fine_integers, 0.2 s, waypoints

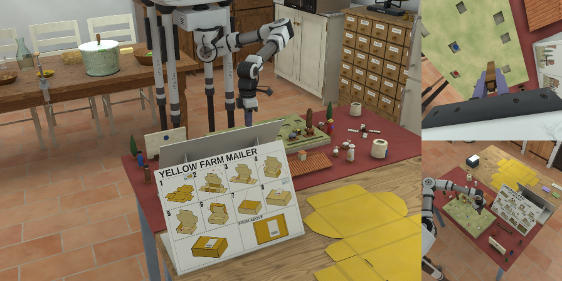R 702 -38 124, 1 0 -100, 98 -22 1, 17. Base. Camera 2059 -751 847, -82 33 -46, 40 92 -5
70169,-3795,12415,24529,19578,90,1734,0,0,0

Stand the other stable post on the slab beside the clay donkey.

69973,1641,12515,23654,20631,92,34,10,9,1
